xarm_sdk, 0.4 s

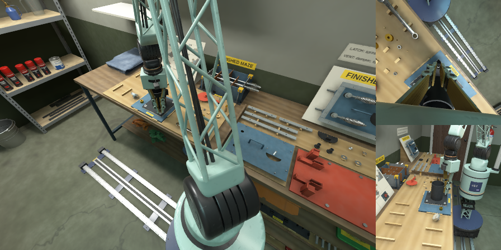R 533 -327 68, 0 1 -100, 75 66 0, 11. Base. Camera 24 144 678, 37 -56 -74, -83 -55 0
arm.set_servo_cartesian([533.3, -327.4, 68.2, 179.7, -0.4, 131.2])
arm.set_gripper_position(56)
base.move(0.0, 0.0, 0.0)

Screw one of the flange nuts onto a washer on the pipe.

arm.set_servo_cartesian([533.0, -327.3, 66.6, 179.8, -0.3, 131.2])
arm.set_gripper_position(2)
base.move(-0.1, -0.1, 0.0)
